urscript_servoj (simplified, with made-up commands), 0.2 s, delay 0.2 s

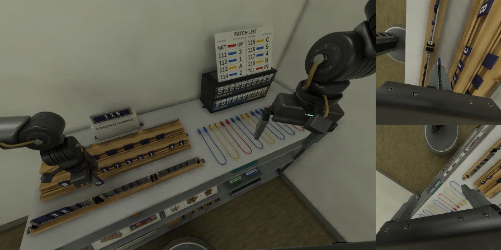R joints 142 43 -112 141 -70 35 -155, 350 -263 406, 0 0 -100, 30 95 0, 110. L joints 94 54 -116 125 -70 -11 88, 396 349 132, 0 0 -100, 94 34 0, 4. Torso joints 894. Camera 130 -5 710, 68 -4 -73, -6 -100 0
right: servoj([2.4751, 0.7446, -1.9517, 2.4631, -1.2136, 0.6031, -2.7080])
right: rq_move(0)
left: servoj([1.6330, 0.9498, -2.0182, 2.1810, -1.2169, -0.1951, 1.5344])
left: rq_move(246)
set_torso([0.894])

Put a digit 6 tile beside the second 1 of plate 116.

right: servoj([2.4758, 0.7454, -1.9523, 2.4625, -1.2150, 0.6039, -2.7100])
left: servoj([1.6570, 1.2322, -2.0620, 2.2562, -1.2287, -0.2320, 1.3230])
left: rq_move(255)
